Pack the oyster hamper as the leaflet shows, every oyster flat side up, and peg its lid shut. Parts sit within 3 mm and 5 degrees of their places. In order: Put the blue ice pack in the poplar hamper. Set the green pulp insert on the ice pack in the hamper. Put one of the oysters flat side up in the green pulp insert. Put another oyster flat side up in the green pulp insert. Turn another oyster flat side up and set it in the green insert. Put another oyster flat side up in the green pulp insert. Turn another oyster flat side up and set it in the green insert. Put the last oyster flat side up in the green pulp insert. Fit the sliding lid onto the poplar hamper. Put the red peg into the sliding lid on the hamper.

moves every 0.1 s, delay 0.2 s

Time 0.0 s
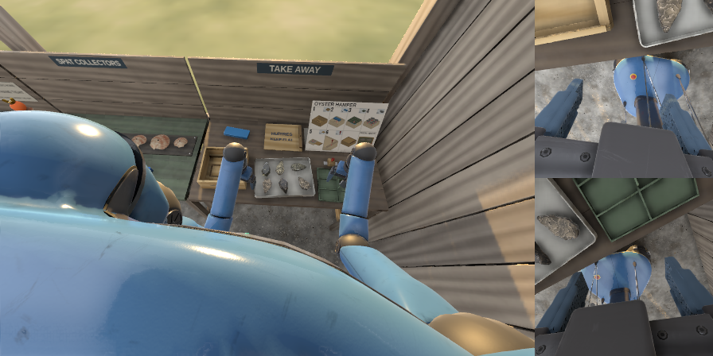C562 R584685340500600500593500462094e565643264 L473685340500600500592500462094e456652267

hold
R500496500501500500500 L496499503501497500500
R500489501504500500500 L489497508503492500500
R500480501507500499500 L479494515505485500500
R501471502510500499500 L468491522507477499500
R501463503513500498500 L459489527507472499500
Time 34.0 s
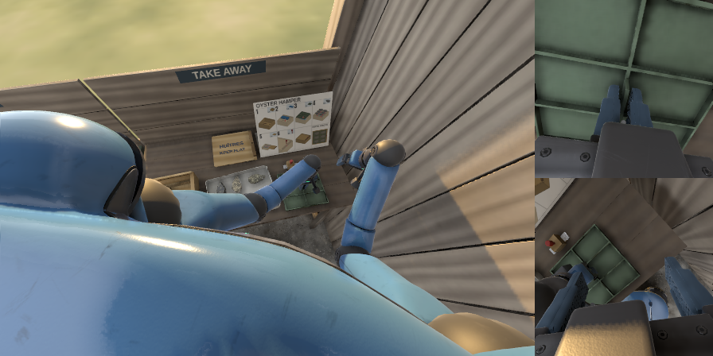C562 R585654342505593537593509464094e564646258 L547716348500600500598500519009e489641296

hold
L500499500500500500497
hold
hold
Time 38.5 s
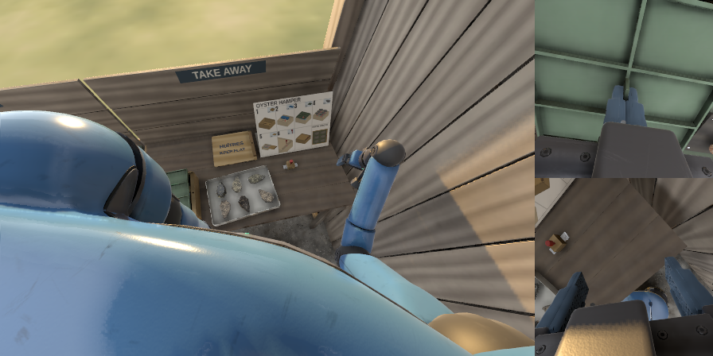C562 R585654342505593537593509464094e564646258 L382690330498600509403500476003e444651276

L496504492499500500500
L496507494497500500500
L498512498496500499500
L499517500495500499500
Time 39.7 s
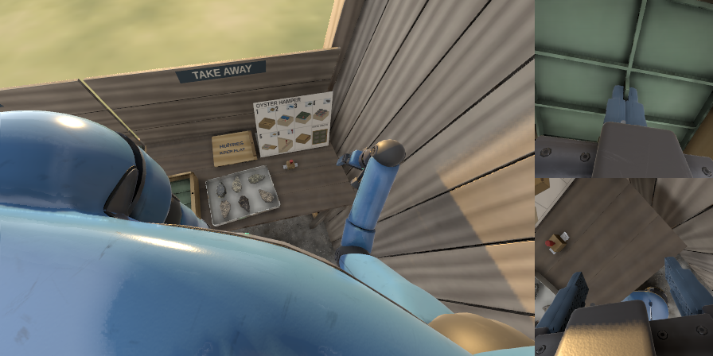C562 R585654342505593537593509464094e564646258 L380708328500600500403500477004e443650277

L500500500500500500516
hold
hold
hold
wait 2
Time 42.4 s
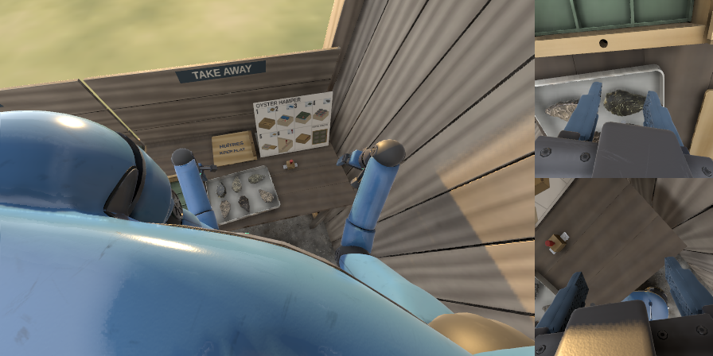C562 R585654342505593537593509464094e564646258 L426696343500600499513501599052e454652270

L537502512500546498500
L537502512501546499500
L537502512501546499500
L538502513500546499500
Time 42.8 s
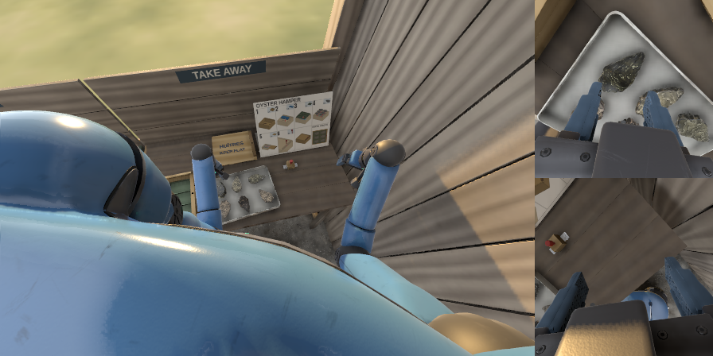C562 R585654342505593537593509464094e564646258 L440697348500600498568501573052e455652271

L538502513500546499500
L538503513501546499500
L539503513501546499500
L540503512500547499500
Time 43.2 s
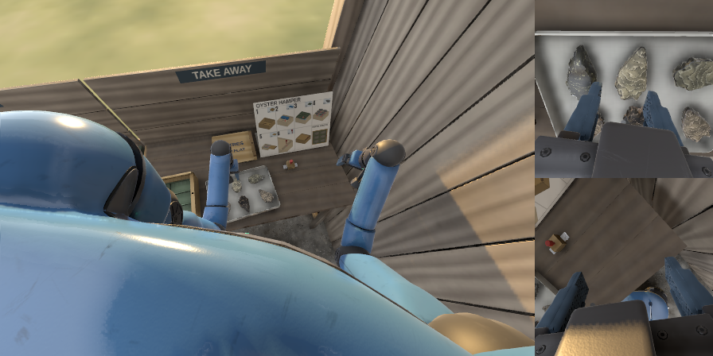C562 R585654342505593537593509464094e564646258 L459699354500600499600500503052e456652276

L540502513501546499500
L540504513501546499500
L539507512501545500500
L533510510501538500500
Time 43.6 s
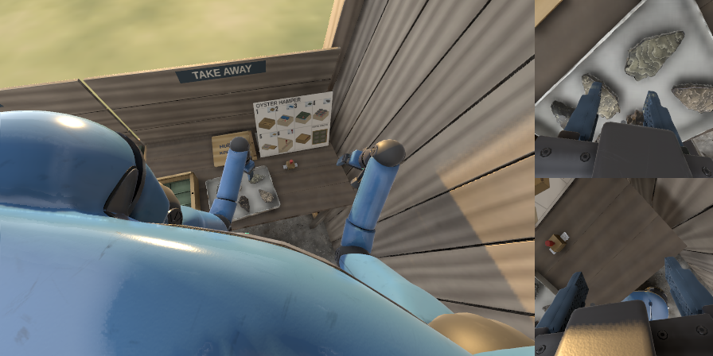C562 R585654342505593537593509464094e564646258 L477700359500600499578499437052e459651282

L524512507500528500500
L513512504500515500500
L504511501
L500507500500501499500
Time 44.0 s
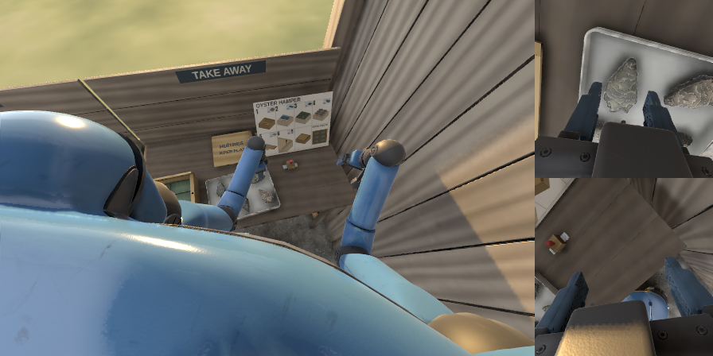C562 R585654342505593537593509464094e564646258 L491704364500600500531500405052e464649289

hold
hold
hold
L500507498500499500500
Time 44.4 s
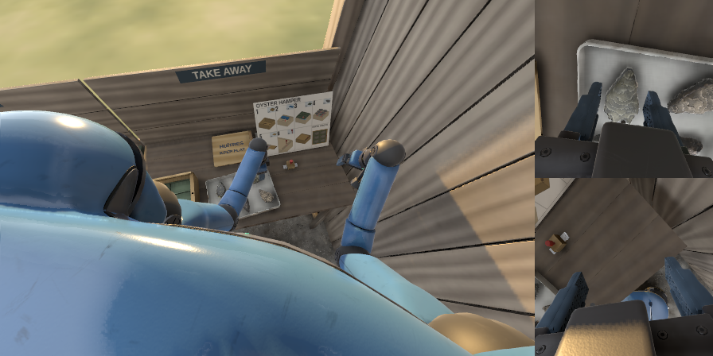C562 R585654342505593537593509464094e564646258 L492708364500600500526500403052e464649290

L500514498
L500515498501499500500
L500512499
L499510499
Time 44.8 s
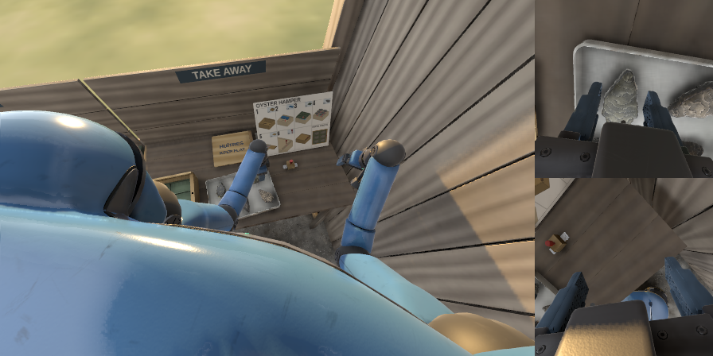C562 R585654342505593537593509464094e564646258 L492711364500600500527500404052e464649289

L499508500
L500505500
hold
hold
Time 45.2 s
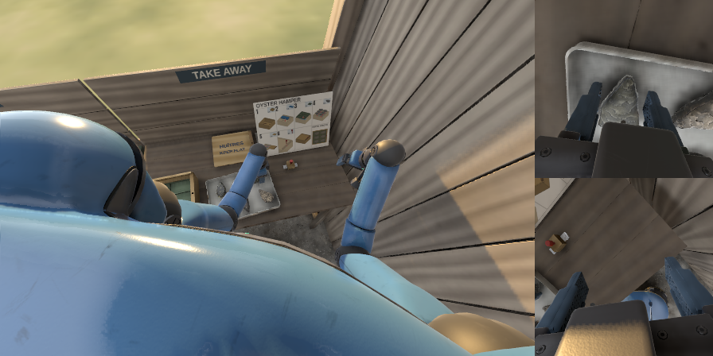C562 R585654342505593537593509464094e564646258 L492715363500600501528500404052e464649289

hold
L500500500500500500460
L500500500500500500460
L500500500500500500460
L500499500500500500460
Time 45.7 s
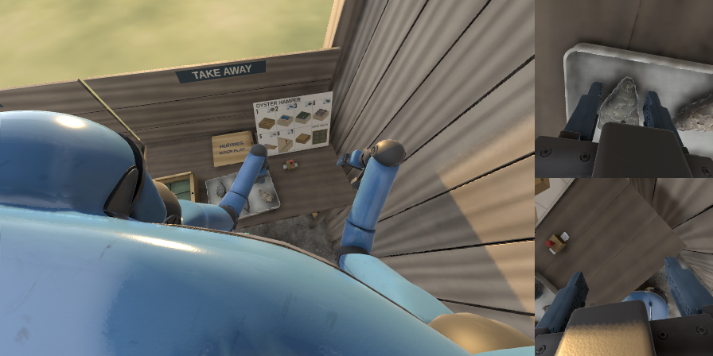C562 R585654342505593537593509464094e564646258 L492716364500600500528500404052e464649289

L500499500500500500460
hold
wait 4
L500491500
L500483500
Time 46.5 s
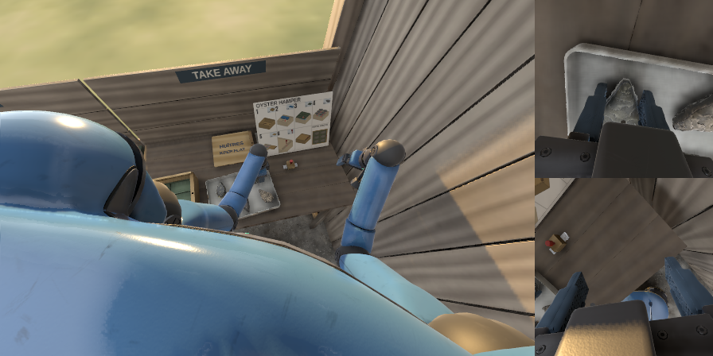C562 R585654342505593537593509464094e564646258 L492716364500600501528500404040e464649289

L499479499
L497478499499498501500
L489479498500492500500
L479481497500484500500
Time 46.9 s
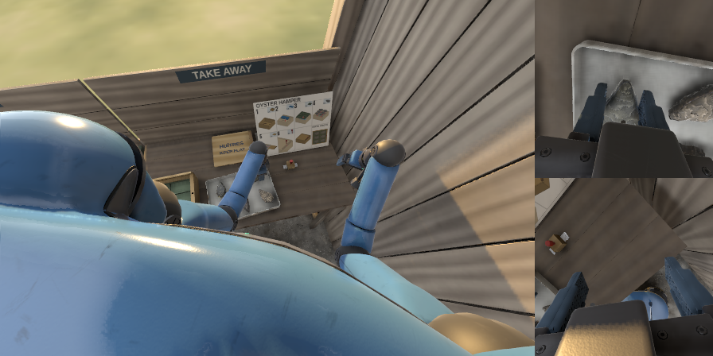C562 R585654342505593537593509464094e564646258 L492710364500600501528501404040e464649288

L465484494499473500500
L453486492499463500500
L446489491500457500500
L444490490500455501500
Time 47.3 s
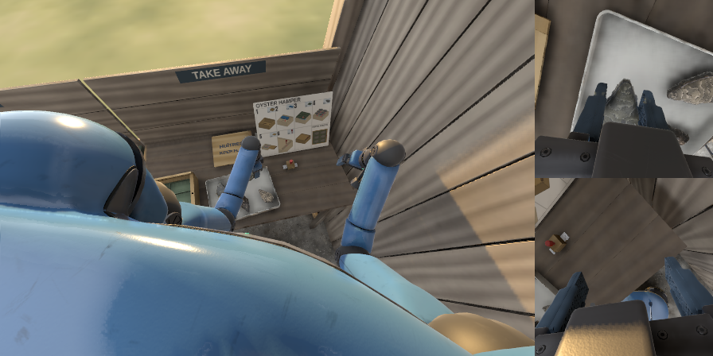C562 R585654342505593537593510464094e564646258 L485702363500600501544500410040e461650285

L444490490499454501500
L445491491499454501500
L445492491500454501500
L445492490500454501500
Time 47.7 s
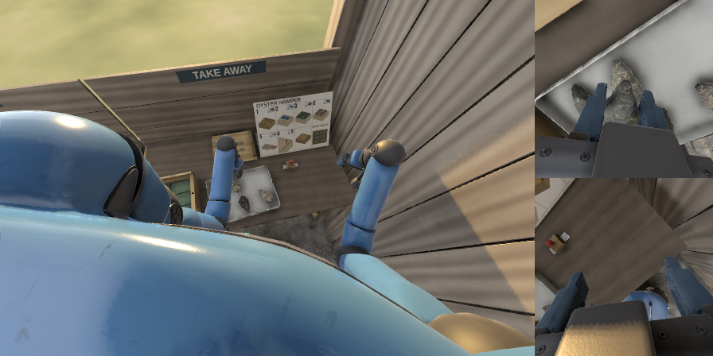C562 R585654342505593537593510464094e564646258 L462698359500600500590500456040e456651280

L445491490500454501500
L445491491501454501500
L444491491501454501500
L444491490501454500500
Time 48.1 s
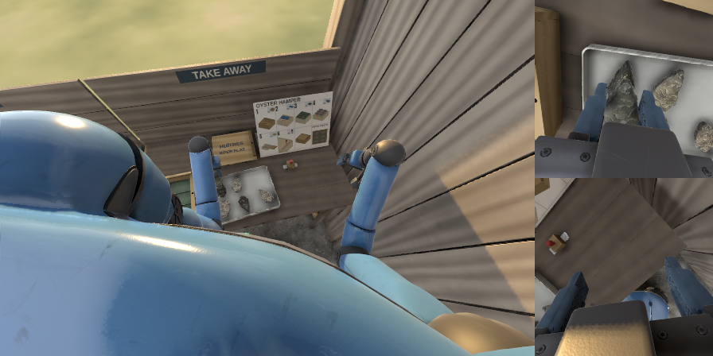C562 R585654342505593537593510464094e564646258 L435693354500600500594500533040e453651278

L444491490501454500500
L443492491501454501500
L444494491501456500500
L448496491502460500500
